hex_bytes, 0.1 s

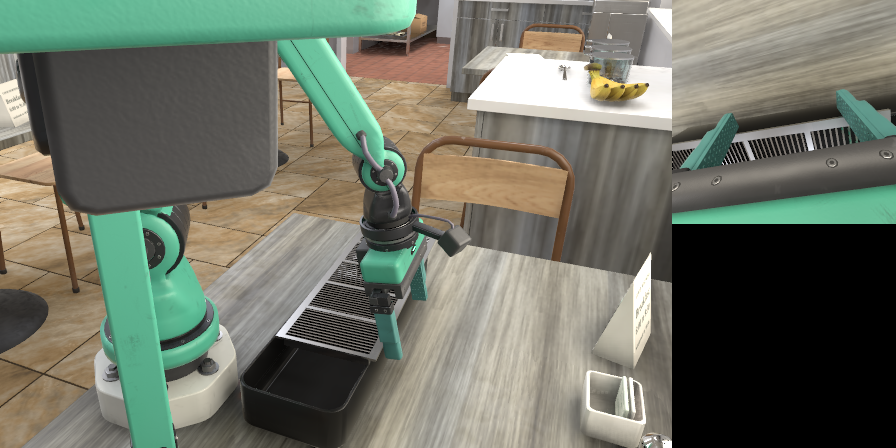R 96 433 619, 21 98 3, -38 11 -92, 110. Camera 1251, 0 43 90, 100 -1 0

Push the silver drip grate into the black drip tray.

7F38007FA800800800000
